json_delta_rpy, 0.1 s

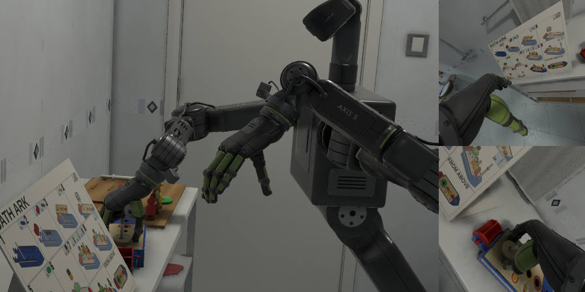R 512 65 57, 1 -4 -100, 97 24 0, 45, tips 14 13 124, 24 72 125, 6 75 126, -10 43 56, -22 42 51. L 296 402 268, -1 0 -100, -94 -35 0, 96, tips 15 12 123, 21 -106 124, 4 -106 125, -13 -107 122, -28 -104 102. Base. Camera 456 1646 613, -10 -97 -21, -99 8 6

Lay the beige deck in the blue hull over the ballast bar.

{"right": {"grip": 0.67, "thumb": {"thumb_x": 0.0, "thumb_y": 3.2, "thumb_z": 0.9}, "index": {"index_x": -1.0, "index_y": 2.1, "index_z": 0.8}, "middle": {"middle_x": 1.0, "middle_y": -2.1, "middle_z": 0.9}, "ring": {"ring_x": 0.0, "ring_y": 2.8, "ring_z": 1.4}, "little": {"little_x": -0.1, "little_y": 0.8, "little_z": 2.2}}}
